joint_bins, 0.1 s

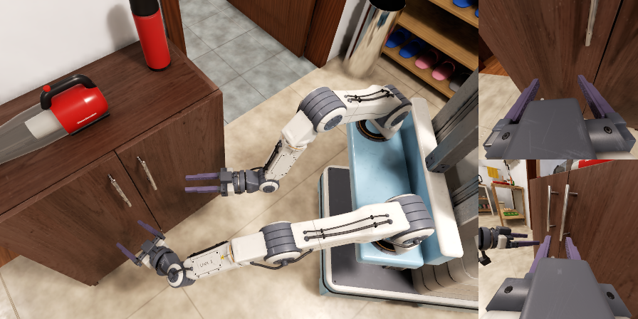R joints -35 57 104 28 -70 -9, 869 91 625, 99 15 -5, 15 -99 0, 30. L joints 17 85 41 -82 -44 59, 1040 238 518, 81 -47 -34, -50 -87 0, 80. Torso joints 350. Camera 684 518 1528, 4 -51 -86, -99 -11 2

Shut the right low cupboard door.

done
